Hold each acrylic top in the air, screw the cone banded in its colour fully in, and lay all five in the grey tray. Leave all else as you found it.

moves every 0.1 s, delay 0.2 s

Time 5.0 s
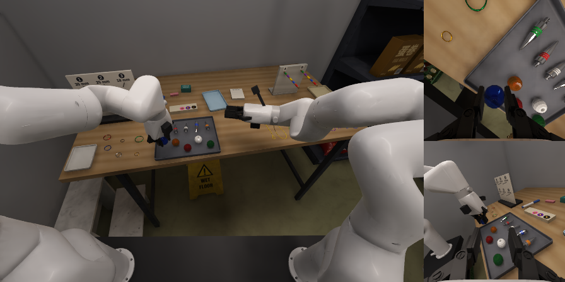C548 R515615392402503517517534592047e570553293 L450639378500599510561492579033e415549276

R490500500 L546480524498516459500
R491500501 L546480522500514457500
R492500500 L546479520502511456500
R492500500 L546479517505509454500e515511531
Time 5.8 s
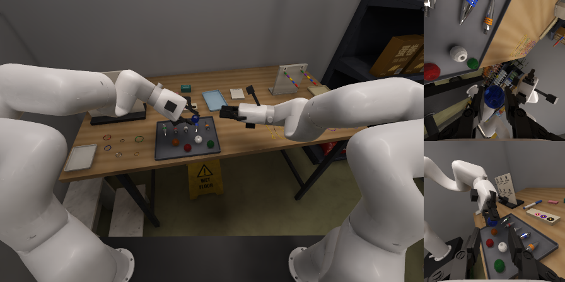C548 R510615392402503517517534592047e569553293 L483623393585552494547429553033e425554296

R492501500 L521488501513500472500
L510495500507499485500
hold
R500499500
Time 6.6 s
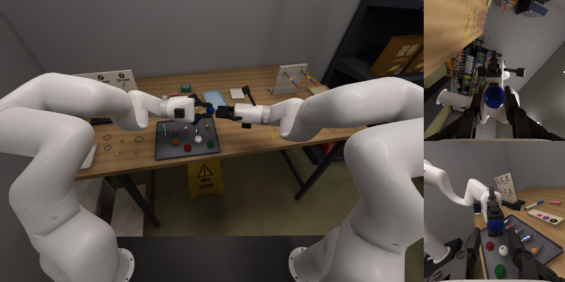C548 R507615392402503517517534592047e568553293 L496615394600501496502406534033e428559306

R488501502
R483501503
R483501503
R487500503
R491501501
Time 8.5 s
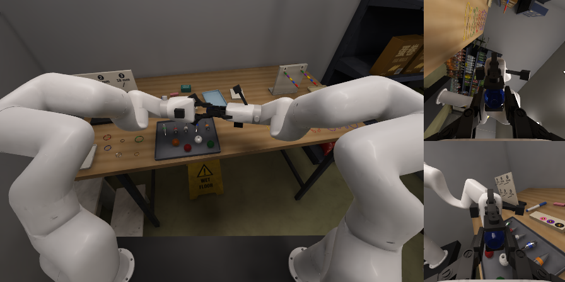C548 R499615394402503517517534592033e564554294 L496615394600501496503406534033e428559306

R500500500 L500500500
hold
R505500500 L498500500500500501500
R510499499502500499500 L494501501
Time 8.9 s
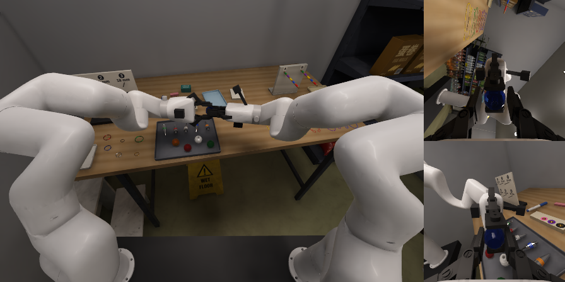C548 R498615393401503517517534592033e564554294 L496616394600501496503406534043e428559306

R519499497510500498500 L490503503502500506500
R525499496522499496500 L487508507504500513500
R529500495535498494500 L489512508508498524500
R530498495547498492500 L490519506512494534500
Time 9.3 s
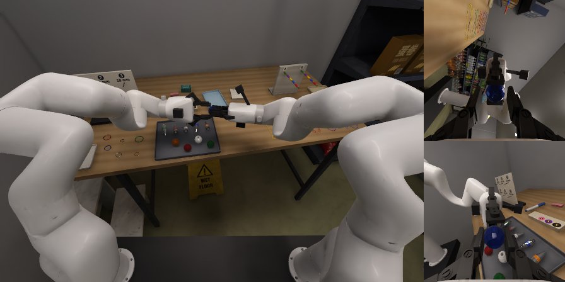C548 R502615393402504517517530594033e566554294 L494616395600504496505406534043e427559306

R526499495551498491500 L490522504515491541500
R519499495547498492500 L488523505515490544500
R512500498534498494500e500500499 L487523510514491545500
R507499500517499497500 L488521513512493545500
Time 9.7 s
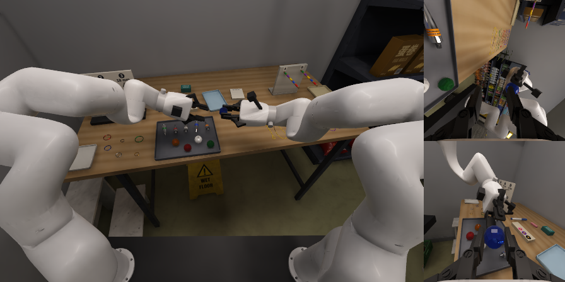C548 R513615391402503517516474595033e571552292 L490623397591542505540411522043e426554297

R501500500 L490519517511496544500
L490519520509498542500
R500500500500500500500 L489519525508501540500e529511514
L489521527506504538500
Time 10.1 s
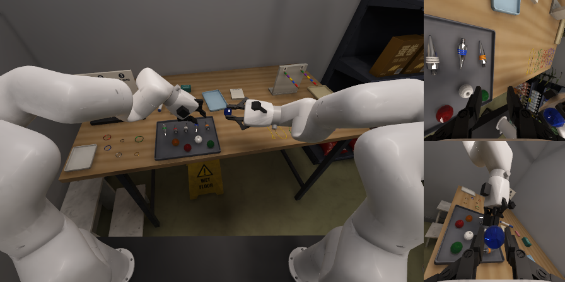C548 R516614390401504517512446583033e571552292 L485631401553582522581443515043e427552291

L490520527504506532500
L492518526502508524500
L495516520501507515500
L498512511501505508500
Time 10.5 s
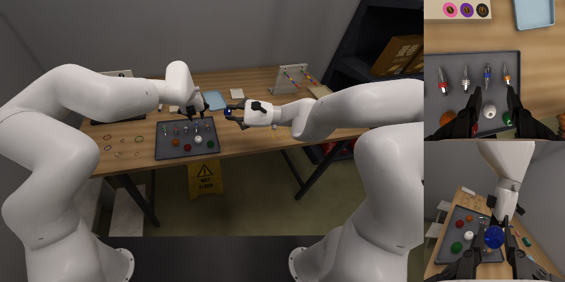C548 R516615390401504517512446583033e571552292 L481638412511595529599486508043e439557297

R500500500 L499508503
L500504500
hold
L500501500
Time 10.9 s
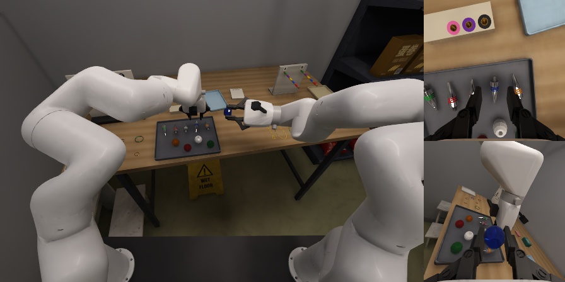C548 R516614390401504517512446583033e571552292 L480643417500596529600500501043e444562302

hold
R500500500
hold
L500505500500500500491
L501514500
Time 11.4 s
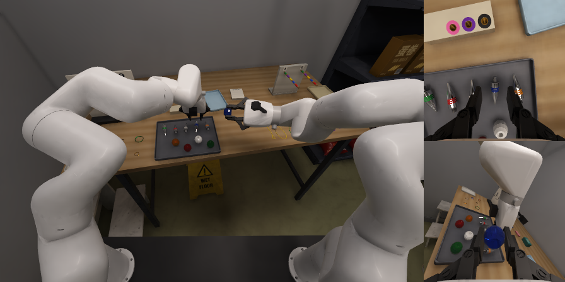C548 R516615390401504517512446583033e571552292 L480643417499596529600500501043e444562302

L501523499
L501526499
L500521500
L499516500
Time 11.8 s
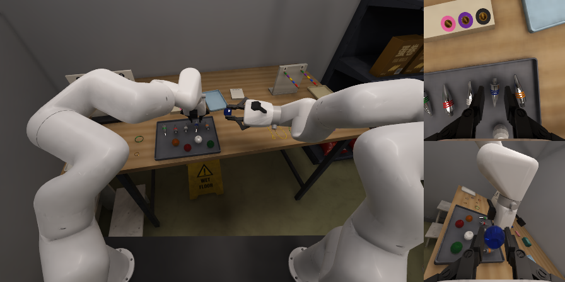C548 R516615390401504517512446583033e571552292 L480648417499596529600500501034e445563303

L500508500
L500503500
hold
hold
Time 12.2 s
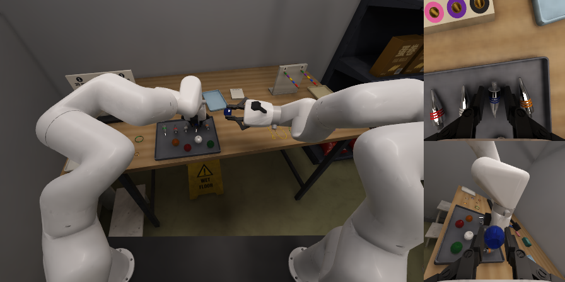C548 R516615390401504517512446583033e571552292 L480654417500596529600500501034e446564304

hold
L500499500500500500466
hold
hold
hold
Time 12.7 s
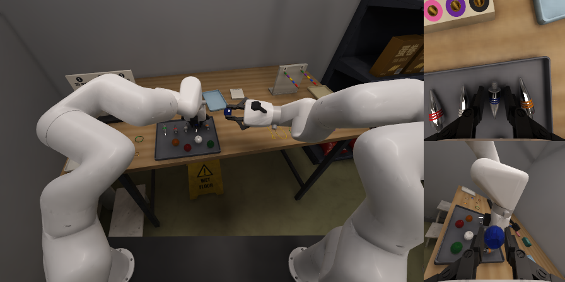C548 R516615390401504517512446583033e571552292 L480655417499596529600500501033e447564304

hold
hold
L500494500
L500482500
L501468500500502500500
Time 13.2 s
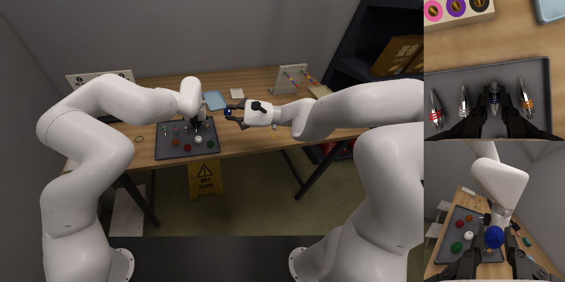C548 R516615390401504517512446583033e571552292 L480655417499596529600500501019e446564304

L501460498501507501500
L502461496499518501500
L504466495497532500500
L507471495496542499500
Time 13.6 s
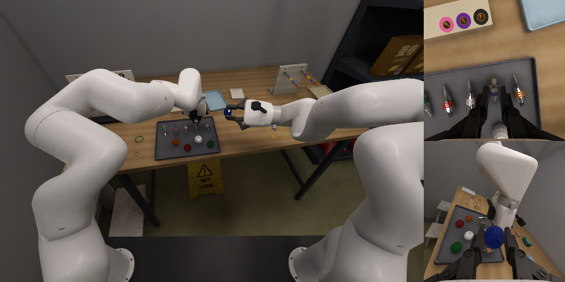C548 R516615390401504517512446583033e571552292 L480645416500595530600500497020e444561302

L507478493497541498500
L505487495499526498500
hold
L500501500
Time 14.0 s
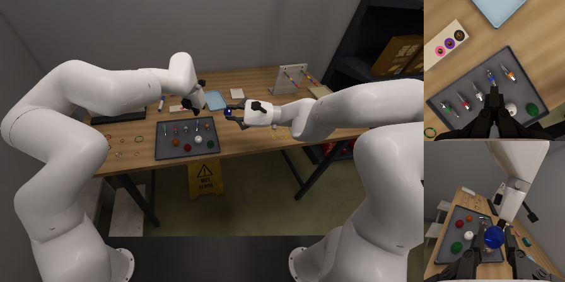C548 R516615390401504517512446583033e571552292 L482633414513596524588500452000e437559301

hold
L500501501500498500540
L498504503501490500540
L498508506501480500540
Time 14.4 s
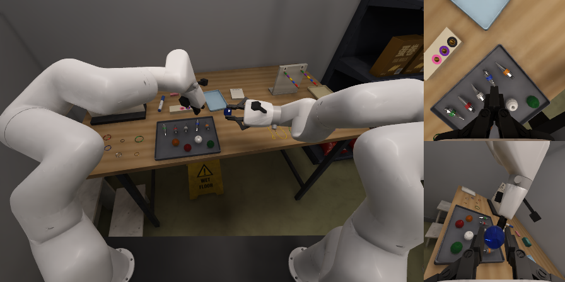C548 R516615390401504517512446583033e571552292 L482632414516596522583499445000e436558301

L497514508501470501539
L497516510501465501500
R500500500 L497516509502468501500
L498515507502475500500
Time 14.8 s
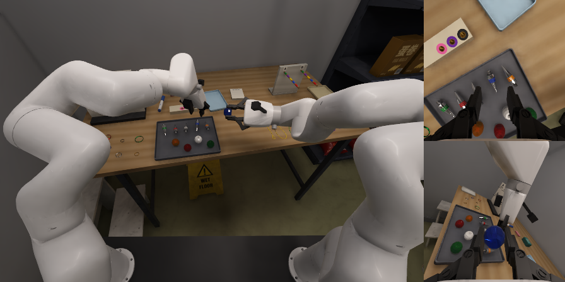C548 R516615390401504517512446583033e571552292 L481636416509596527596499471045e438559301

L498513504501486500500
L499510502500494500500
hold
hold
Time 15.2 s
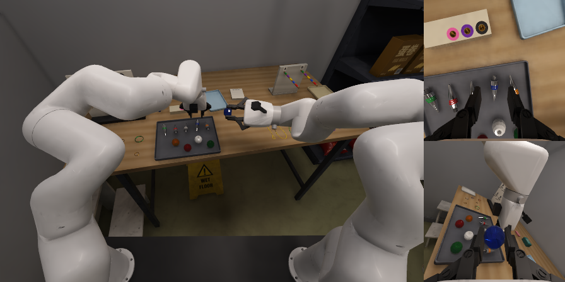C548 R516615390401504517512446583033e571552292 L481641419500596529600500500045e443562303

L500500500
hold
L500501500500500500489
L500507500
L500517500500502500500
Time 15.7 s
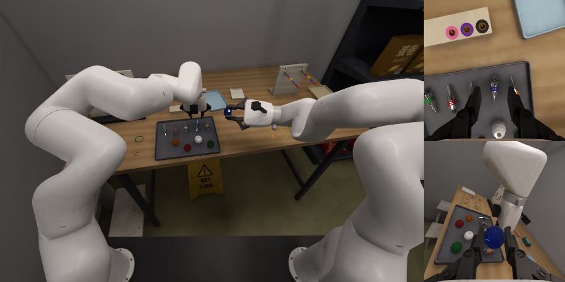C548 R516615390401504517512446583033e571552292 L481642419500596529600500500045e444562304

L500526499500503500500
L500529499
L501523500
L500516500
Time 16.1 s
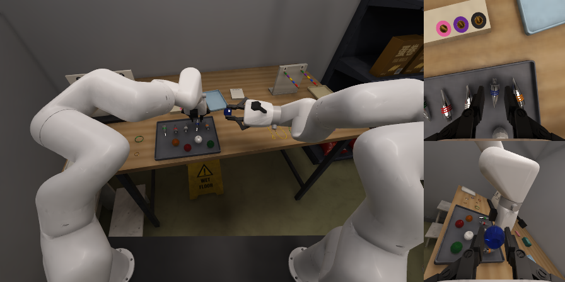C548 R516615390401504517512446583033e571552292 L481649418501596529600500498034e444563305

L499508500
L500504500500501500500
hold
hold
